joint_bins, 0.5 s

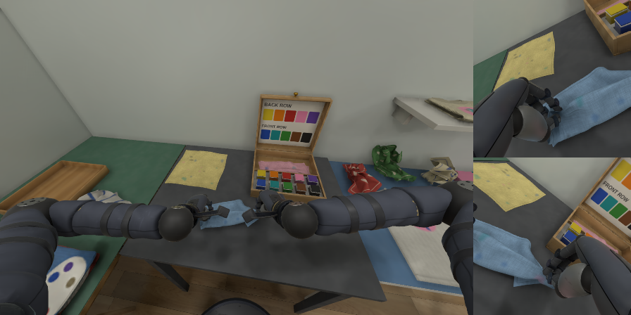R joints 80 38 -104 135 -153 77 -78, 420 -48 867, 6 16 -98, 99 14 9, 0, tips 14 48 121, 22 52 124, 4 55 125, -10 43 56, -22 42 51. L joints 58 50 -88 140 20 -91 104, 405 133 842, 7 -15 -99, -98 -22 -3, 0, tips 18 -46 121, 26 -57 125, 4 -49 121, -10 -43 56, -22 -42 51. Torso joints 652. Base. Head 5 42. Camera 134 8 1371, 74 7 -67, 9 -100 0

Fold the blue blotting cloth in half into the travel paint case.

136 129 136 132 141 136 129 0 128 128 128 128 128 128 128 128 128 128 128 128 128 128 128 148 136 137 134 152 139 106 0 128 128 128 128 128 128 128 128 128 128 128 128 128 128 128 129 128 128 128 128 128
